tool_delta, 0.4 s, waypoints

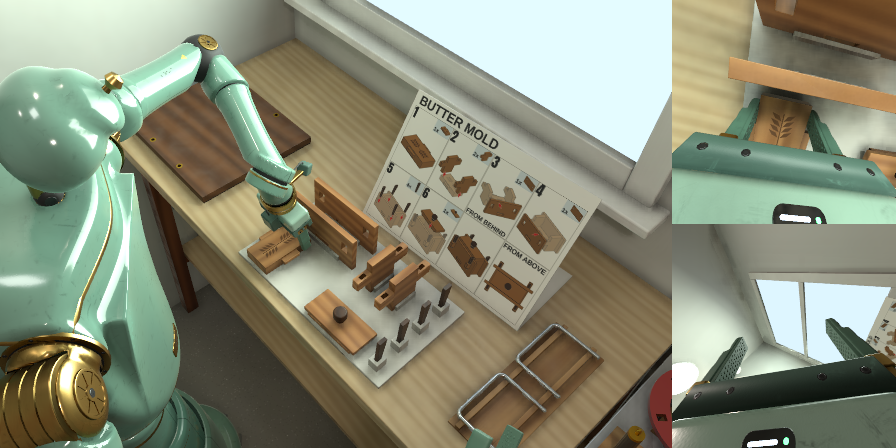R 182 696 285, 43 -60 67, 51 78 37, 110. L -81 1046 875, 16 98 15, 67 0 -75, 64. Base. Camera 1079, 1 76 65, 100 -1 0

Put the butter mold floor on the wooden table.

R500500500 L539492394501500497490
